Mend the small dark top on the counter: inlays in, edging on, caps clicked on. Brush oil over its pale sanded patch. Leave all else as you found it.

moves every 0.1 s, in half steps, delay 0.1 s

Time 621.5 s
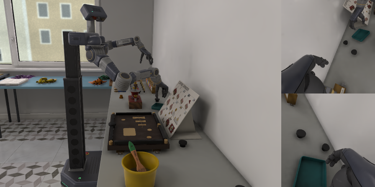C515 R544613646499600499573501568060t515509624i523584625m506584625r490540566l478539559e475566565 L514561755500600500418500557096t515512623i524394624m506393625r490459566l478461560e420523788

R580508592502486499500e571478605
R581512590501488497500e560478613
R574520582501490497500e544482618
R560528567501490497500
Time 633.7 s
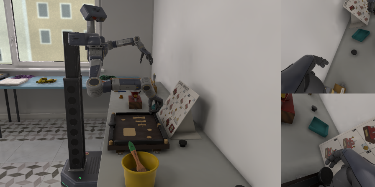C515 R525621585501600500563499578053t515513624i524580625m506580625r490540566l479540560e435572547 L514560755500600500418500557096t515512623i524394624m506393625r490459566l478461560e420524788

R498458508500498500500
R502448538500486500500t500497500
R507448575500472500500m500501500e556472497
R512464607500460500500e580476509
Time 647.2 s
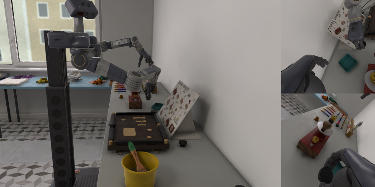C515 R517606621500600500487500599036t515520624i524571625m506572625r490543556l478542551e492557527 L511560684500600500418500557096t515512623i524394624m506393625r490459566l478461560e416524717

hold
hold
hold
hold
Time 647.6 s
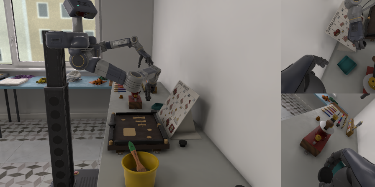C515 R517606619500600500487500599036t516520624i524571625m506571625r490543556l478542551e491557524 L510561681500600500418500557096t515512623i524394624m506393625r490459566l478461560e416524714

hold
hold
hold
hold
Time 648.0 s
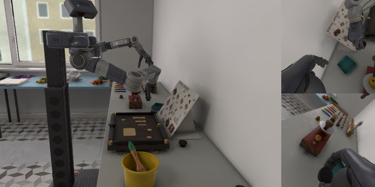C515 R517606618500600500487500599036t516520624i524571625m506571625r490543556l478542551e491557523 L510560681500600500418500557096t515512623i524394624m506393625r490459566l478461560e416523714

Rt501529491m500486495
hold
R495498496
R482500485500494500500
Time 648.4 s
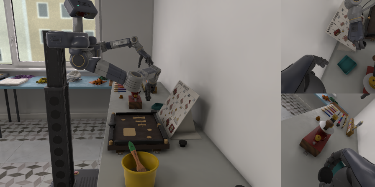C515 R517606619500600500487500599036t515520624i524571625m506571625r490543556l478542551e491557523 L510561682500600499418500557096t515512623i524394624m506393625r490459566l478461560e416524714

R466502474500486500500
R442504460500478500500
R422504446502470499500e481514448
R406506435502464499500
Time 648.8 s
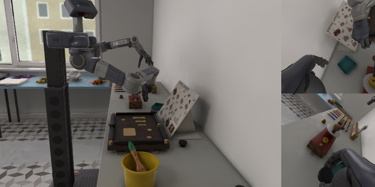C515 R508607612500600500475500597036t515520624i524571625m506571625r490543556l478542551e488560515 L511561682500600499418500557096t515512623i524394624m506393625r490459566l478461560e416524714

R399508427500462500500
R395508425498460501500e467518443
R395508427500460500500e467512448
R395508427500458500500e465512449
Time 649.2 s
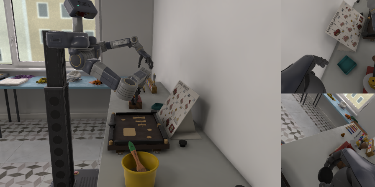C515 R489608599500600500452500587036t515520624i524571625m506571625r490543556l478542551e483564505 L510560681500600499418501557096t515512623i524394624m506393625r490459566l478461560e416524714

R396510426498460501500e465508453
R405512433498462501500e467508459
R417514442500468500500e468506465
R441518458498478501500
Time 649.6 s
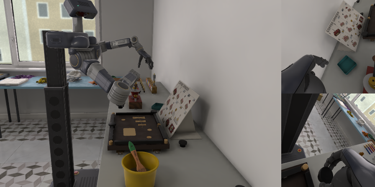C515 R467611584501600500428500569036t515520624i524571625m506571625r490543556l478542551e474566494 L510560681500600499418501557096t515512623i524394624m506393625r490459566l478461560e416524714

R465518476498486501500
R485512490
hold
R499500498
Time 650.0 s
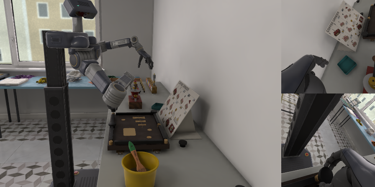C515 R458614579500600500420500560036t515520624i524571625m506571625r490543556l478542551e471567490 L510560681500600500418500557096t515512623i524394624m506393625r490459566l478461560e416524714

hold
hold
R497502495
R498504492
R499506494
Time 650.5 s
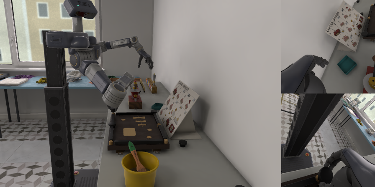C515 R458614578500600500420500560036t515520624i524571625m506571625r490543556l478542551e470567490 L510561681500600500418500557096t515512623i524394624m506393625r490459566l478461560e416524714

R499508498
R499508498
R499508498
R497510499
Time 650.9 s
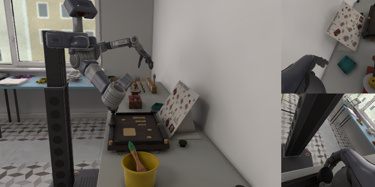C515 R458616578500600500420500560036t515520624i524571625m506571625r490543556l478542551e470568490 L510561681500600500418500557096t515512623i524394624m506393625r490459566l478461560e416524714

R497510499t501529492
hold
hold
hold
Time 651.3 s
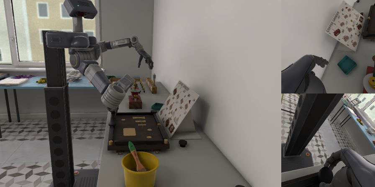C515 R458618578500600500420500560036t515520624i524570625m506572625r490543556l478542551e469568490 L510561681500600500418500557096t515512623i524394624m506393625r490459566l478461560e416524714

R499506498t503534490i498484496m500483494
R499512498t503538487i498481495m500481493
R498514497t504539486i498481494
R498512497m499480492
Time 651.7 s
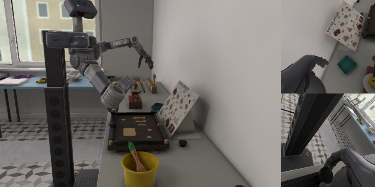C515 R458620578500600500420500560036t514520624i524570625m507572625r490543556l478542551e469569490 L510561681500600500418500557096t515512623i524394624m506393625r490459566l478461560e416524714

R501510497
R501512497500500500500
hold
R502512496
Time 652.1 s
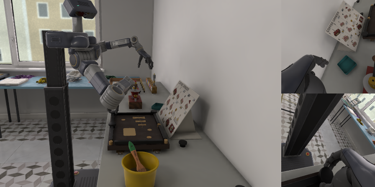C515 R458620578500600500420500560036t514520624i524569625m507571625r490543556l478542551e468570490 L510560681500600500418501557096t515512623i524394624m506393625r490459566l478461560e416524714

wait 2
R500504496500500500500t503525494i498489497m499488496
R498500497t500504500i500498500m500498500
Rt500499500i500501500m500501500
Rt500498500i500502500m500502500
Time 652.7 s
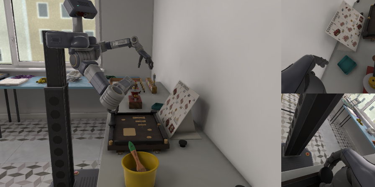C515 R458620578500600501420499560038t514519625i525571625m507573625r490543556l478542551e468570490 L511561681500600499418500557096t515512623i524394624m506393625r490459566l478461560e416524714

Rt500497500i500503500m500503500
R497500499t500494500i500506500m500505500r500499501l500499501
Rt501494500i500508500m500507500r500500503
Rt501497500i499506500m499504500r500499504l500499504
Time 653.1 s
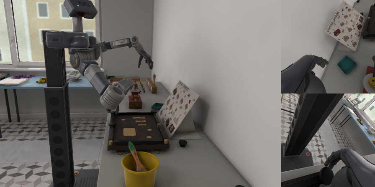C515 R458621578500600500420500560048t514514625i525576625m507578625r490543557l478541551e468570490 L510560681500600500418500557096t515512623i524394624m506393625r490459566l478461560e416524714

Rt501500500r500497505
Rr500498506l501499506
Rl501499504
Rr500500502l501499504
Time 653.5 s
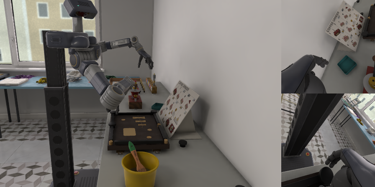C515 R458621578500600500420500560053t515513624i524580625m506580625r490540563l478539557e468570490 L510560681500600500418500557096t515512623i524394624m506393625r490459566l478461560e416524714

Rr500500502
hold
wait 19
R502480492500504500500t500499500i500502500m500502500
R511460480500514500500t500496500i500504500m500504500
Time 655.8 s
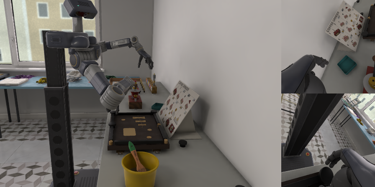C515 R458620578500600500421499561053t515513624i524581625m506581625r490540566l479539560e468569489 L510561681500600500418500557096t515512623i524394624m506393625r490459566l478461560e416524714

R533450453500534500500e458472441
R553446425500556500500e422466418
R565446406500570500500e391468413
R572450397500576500500e381472428
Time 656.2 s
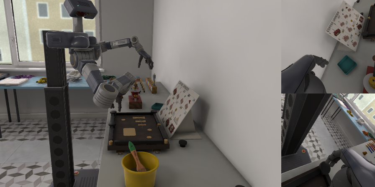C515 R467609566500600500444499583060t515509624i524584625m506584625r490540566l479539560e451563473 L511561681500600499418501557096t515512623i524394624m506393625r490459566l478461560e416524714

R575454395500578500500e389474449
R579456398498576501500e408476466
R589464403498574501500e434480479
R598472410500572500500e463482489
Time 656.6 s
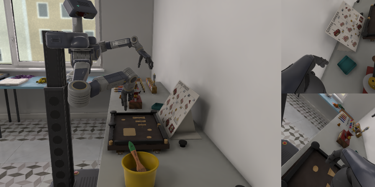C515 R481600546500600501492499600060t515509624i524584625m506584625r490540566l479539560e434559466 L510560681500600500418500557096t515512623i524394624m506393625r490459566l478461560e416524714

R605480418500566500500e491484493
R610488423497560499500e516484495
R617496431497558499500e534486499
R620498436500556500500e546486503
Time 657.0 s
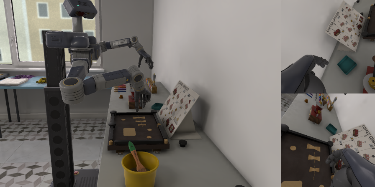C515 R507595525500600500547500588060t515509624i524584625m506584625r490540566l479539560e433554464 L510561681500600500418500557096t515512623i524394624m506393625r490459566l478461560e416524714

R620500436500554500500e552486506
R619502437499554498500e559482509
R620504439499554498500e564482514
R618512440499552498500e570488521
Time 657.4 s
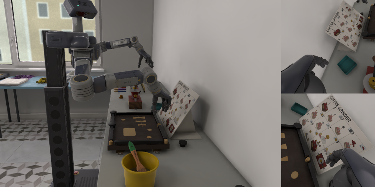C515 R534595510499600501579500561060t515509624i524584625m506584625r490540566l479539560e445551466 L511560681500600500418500557096t515512623i524394624m506393625r490459566l478461560e416524714

R607540446497548499500e567500528
R590572456497542499500e559516533
R556600474499526498500e540536532
R526608489499512498500
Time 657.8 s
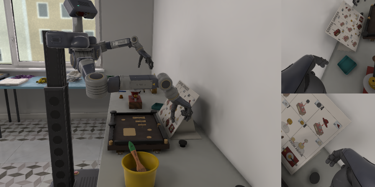C515 R554603499499600501594501534060t515509624i524584625m506584625r490540566l479539560e455551471 L511560681500600500418500557096t515512623i524394624m506393625r490459566l478461560e416524714

R506588499
R498558504
R497530502
hold
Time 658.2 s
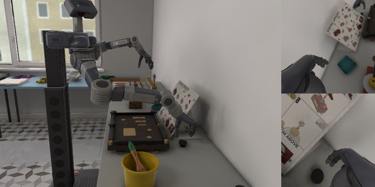C515 R558623498499600501596500529060t515509624i524584625m506584625r490540566l479539560e458561476 L510560681500600500418500557096t515512623i524394624m506393625r490459566l478461560e416524714

hold
hold
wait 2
R497498502
hold
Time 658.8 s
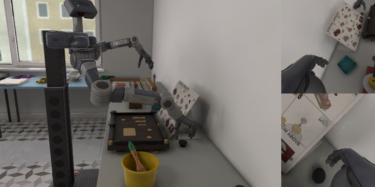C515 R558623498500600500596500529060t515509624i524584625m506584625r490540566l479539560e458561476 L510560681500600500418500557096t515512623i524394624m506393625r490459566l478461560e416524714

hold
R498500501
hold
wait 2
R499508503
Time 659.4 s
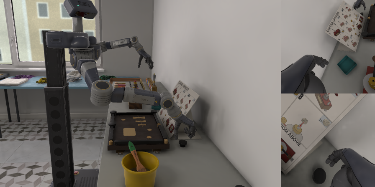C515 R558623498500600500596500529060t515509624i524584625m506584625r490540566l479539560e458561476 L510560681500600500418500557096t515512623i524394624m506393625r490459566l478461560e416524714

R500518507
R499524505
R499524503t500505500i500495500m500496500
R498522501t500506500m500495500
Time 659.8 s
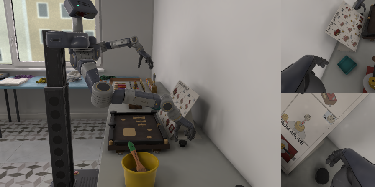C515 R558628499500600500596500529059t515510624i524583625m506583625r490540566l479539560e458564478 L510560681500600500418500557096t515512623i524394624m506393625r490459566l478461560e416524714

R497520499i500495500m500495500e503504505
R497512499t500504500i500495500m500495500
Rt500504500i500495500m500495500
Rt500504500i500495500m500495500
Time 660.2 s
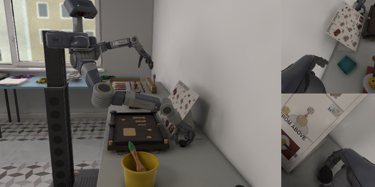C515 R558631499500600500596500529045t515516625i524576625m506576625r490540566l479539560e458564478 L510560681500600500418500557096t515512623i524394624m506393625r490459566l478461560e416524714

Rt500504500i500496500m500495500
Rt500504500i500496500m500495500
Rt500499500i500496500m500499500
Rt500506499i500499500m500497499
Rt501518496i499495499m500493497r500500498l500501498
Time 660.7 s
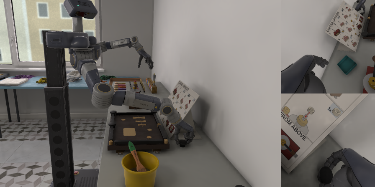C515 R558631499500600500596500529040t515517625i524572625m506572626r490540566l479539560e458564478 L510560681500600500418500557096t515512623i524394624m506393625r490459566l478461560e416524714

Rt502528493i499490498m500488496r500500497l501500497
Rt503529492i499487497m500486495r500500497l501500497
Ri498485496m500484495r500500497l501500497
R497490499500502500500r500500497
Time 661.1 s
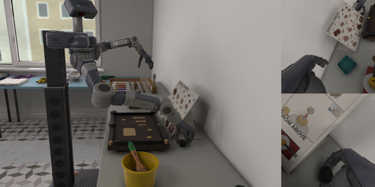C515 R558631499500600500596500529036t515521624i524572625m506572625r490540563l479539557e458564478 L510560681500600500418500557096t515512623i524394624m506393625r490459566l478461560e416524714

R495474499500504500500t502528492r500500497l500500498
R483456491500518500500m499485495r500500497l500500498
R467442483500540500500
R451436476500556500500r500501497l500501498
